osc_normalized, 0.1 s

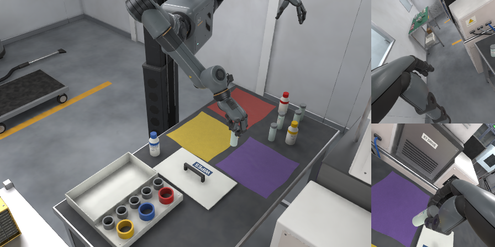R 453 -471 195, 1 1 -100, 93 -37 0, 21, tips 16 27 123, 25 65 125, 6 64 124, -14 43 56. L 478 267 359, -1 -1 -100, -100 0 1, 96, tips 17 13 122, 29 -106 123, 6 -107 125, -18 -107 121. Base. Camera 700 -1469 1039, -32 71 -63, 91 41 0

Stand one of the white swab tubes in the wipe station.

[-0.043, -0.129, -0.001, -0.010, -0.009, -0.072, 0.87, 0.000, 0.000, 0.000, 0.000, 0.000, 0.000, 0.000, 0.000, 0.000, 0.000, 0.000, 0.000, 0.000, 0.000, 0.000, 0.000, 0.000, 0.000, -1.00, 0.000, 0.000, 0.000, 0.000, 0.000, 0.000, 0.000, 0.000, 0.000, 0.000, 0.000, 0.000, 0.000, 0.000, 0.000]
